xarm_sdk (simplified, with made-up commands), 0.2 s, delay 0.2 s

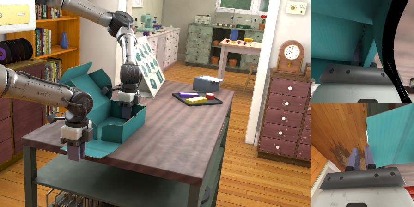R 485 -214 881, -1 0 -100, 2 100 0, 17. L 491 188 884, 0 0 -100, 2 100 0, 9. Base. Camera 966 -1058 1371, -26 91 -31, 95 30 8
right.set_servo_cartesian([484.5, -214.0, 880.9, 179.8, -0.3, 179.0])
right.set_gripper_position(158)
left.set_servo_cartesian([491.4, 187.8, 884.4, -179.9, 0.0, 179.0])
left.set_gripper_position(84)
base.move(0.0, 0.0, 0.0)

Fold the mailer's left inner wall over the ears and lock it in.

right.set_servo_cartesian([484.4, -192.7, 913.4, 179.7, -0.2, 179.0])
right.set_gripper_position(163)
left.set_servo_cartesian([488.8, 188.1, 880.2, -180.1, -0.1, 178.9])
left.set_gripper_position(69)
base.move(0.0, -0.1, 0.0)
